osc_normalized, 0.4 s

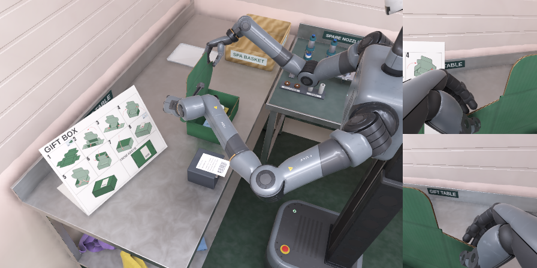R 699 -227 200, 0 61 -79, 100 -1 -1, 13, tips 17 33 123, 25 63 124, 6 62 124, -14 62 121. L 704 87 201, -1 -61 -79, -100 1 0, 13, tips 17 -32 123, 25 -61 124, 6 -63 124, -14 -62 121. Base. Camera 262 949 1099, 26 -62 -74, -93 -38 0

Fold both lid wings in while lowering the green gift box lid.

[0.000, 0.000, 0.000, 0.000, 0.000, 0.000, 0.93, -0.001, 0.003, 0.011, -0.002, -0.028, 0.006, 0.000, -0.042, 0.006, 0.003, -0.034, 0.000, 0.000, -0.003, -0.003, 0.000, 0.000, 0.000, 0.98, 0.001, -0.037, 0.000, -0.001, 0.034, -0.003, 0.000, 0.053, 0.003, 0.002, 0.038, 0.000, 0.000, 0.000, 0.000]
